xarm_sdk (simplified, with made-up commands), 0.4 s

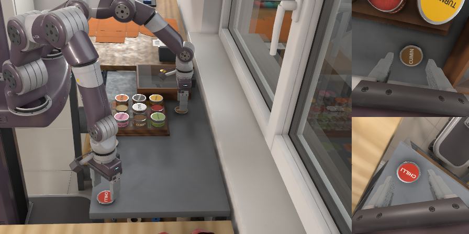R 300 -402 44, 0 2 -100, -70 71 1, 70. L 580 83 45, 1 0 -100, -1 100 0, 70. Base. Camera 376 -1296 893, 11 83 -55, 99 -9 6
right.set_servo_cartesian([300.4, -401.5, 43.9, 179.1, 0.8, -135.2])
right.set_gripper_position(636)
left.set_servo_cartesian([579.9, 83.5, 45.5, -180.0, 0.5, -179.7])
left.set_gripper_position(636)
base.move(0.0, 0.0, 0.0)

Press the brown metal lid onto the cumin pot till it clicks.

right.set_servo_cartesian([300.1, -406.1, 42.7, 179.7, 0.3, -135.2])
left.set_servo_cartesian([580.0, 84.3, 45.5, -179.9, 0.5, -179.7])
base.move(0.1, 0.0, 0.0)
